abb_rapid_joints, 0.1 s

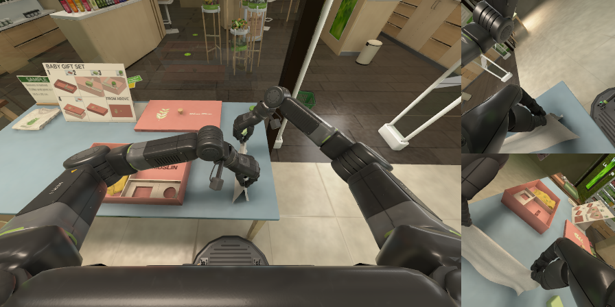R joints 62 23 -57 74 87 -76 -51, 515 -51 125, 0 0 -100, -1 100 0, 0, tips 14 39 125, 21 50 125, 5 50 125, -13 47 122, -28 49 109. L joints 63 26 -77 115 70 -64 -5, 315 -52 123, -1 1 -100, 0 100 1, 0, tips 16 -38 126, 22 -50 126, 8 -51 127, -12 -47 122, -28 -49 109. Torso joints 330. Base. Head 0 52. Camera 75 0 616, 60 0 -80, 0 -100 0
T_ROB_R: MoveAbsJ [62.5,23.3,-57.5,74.2,87.3,-76.3,-51.1], vmax, fine, tool0;
T_ROB_R: g_MoveTo 0.0;
T_ROB_R: Set_thumb [14.0,38.8,124.6];
T_ROB_R: Set_index [20.6,49.9,125.5];
T_ROB_R: Set_middle [5.1,50.2,125.1];
T_ROB_R: Set_ring [-12.6,46.6,122.0];
T_ROB_R: Set_little [-27.9,49.2,109.1];
T_ROB_L: MoveAbsJ [62.8,25.7,-77.5,115.4,70.4,-63.6,-5.4], vmax, fine, tool0;
T_ROB_L: g_MoveTo 0.0;
T_ROB_L: Set_thumb [16.1,-38.3,126.3];
T_ROB_L: Set_index [22.0,-50.2,125.6];
T_ROB_L: Set_middle [8.4,-51.2,127.0];
T_ROB_L: Set_ring [-12.2,-47.3,121.9];
T_ROB_L: Set_little [-27.9,-49.3,109.2];
Set_torso [330.5];
Set_base [0.0,0.0,0.0];
Set_head [-0.1,52.1];

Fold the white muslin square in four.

T_ROB_R: MoveAbsJ [63.5,23.5,-57.0,74.3,87.7,-77.2,-50.3], vmax, fine, tool0;
T_ROB_R: g_MoveTo 0.1;
T_ROB_R: Set_thumb [18.7,71.3,108.8];
T_ROB_R: Set_index [19.1,30.8,117.3];
T_ROB_R: Set_middle [4.6,42.7,121.3];
T_ROB_R: Set_ring [-12.6,47.0,122.0];
T_ROB_R: Set_little [-27.7,49.9,109.1];
T_ROB_L: MoveAbsJ [64.1,25.2,-76.6,115.3,71.9,-64.7,-5.0], vmax, fine, tool0;
T_ROB_L: Set_thumb [18.7,-76.9,108.5];
T_ROB_L: Set_index [18.9,-32.3,117.6];
T_ROB_L: Set_middle [5.1,-39.1,120.6];
T_ROB_L: Set_ring [-12.2,-48.0,121.9];
T_ROB_L: Set_little [-27.7,-49.5,109.2];
